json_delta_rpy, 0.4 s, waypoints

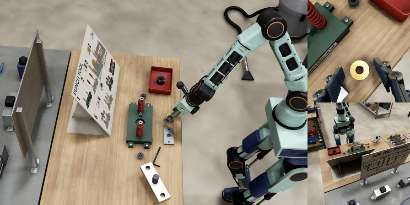R 535 -43 943, 35 -25 -90, -59 -81 0, 64. Base. Camera 739 1086 2410, -6 -63 -77, -100 0 8

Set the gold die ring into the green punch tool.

{"arm": {"position": {"x": 0.4, "y": 0.1, "z": -3.6}, "grip": 0.17}}
